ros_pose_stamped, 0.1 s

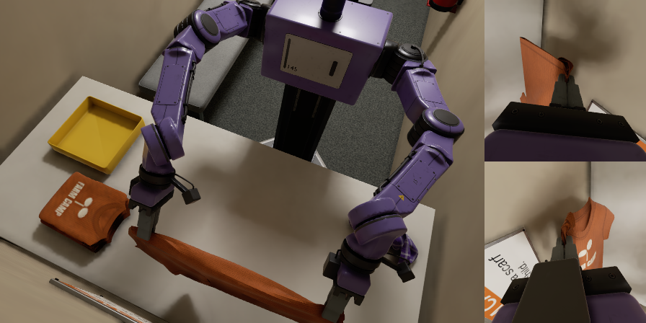R 787 -177 403, 64 1 -77, -77 -2 -64, 6. L 782 229 404, 64 0 -77, 77 1 64, 5. Base. Camera 909 80 1093, -46 -17 -87, -39 92 2
right_pose: {position: {x: 0.7867, y: -0.1774, z: 0.4032}, orientation: {x: -0.671, y: 0.658, z: -0.240, w: 0.242}}
right_gripper: {position: 0.0058}
left_pose: {position: {x: 0.7822, y: 0.2289, z: 0.4040}, orientation: {x: 0.660, y: 0.670, z: 0.241, w: 0.241}}
left_gripper: {position: 0.0049}
base: {forward: 0.0000, left: 0.0000, turn_left: 0.000}

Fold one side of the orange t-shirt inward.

right_pose: {position: {x: 0.7944, y: -0.1748, z: 0.4017}, orientation: {x: -0.661, y: 0.661, z: -0.250, w: 0.250}}
right_gripper: {position: 0.0041}
left_pose: {position: {x: 0.7934, y: 0.2308, z: 0.4025}, orientation: {x: 0.659, y: 0.662, z: 0.254, w: 0.251}}
left_gripper: {position: 0.0034}
